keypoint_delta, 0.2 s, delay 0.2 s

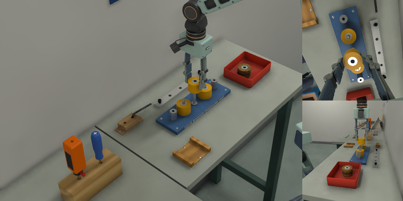R 106 1074 1358, 0 100 0, -73 0 69, 48. Base. Camera 1199, -3 65 76, 100 4 0

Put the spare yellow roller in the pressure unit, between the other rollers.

R499505500492500508506499495 B500500500
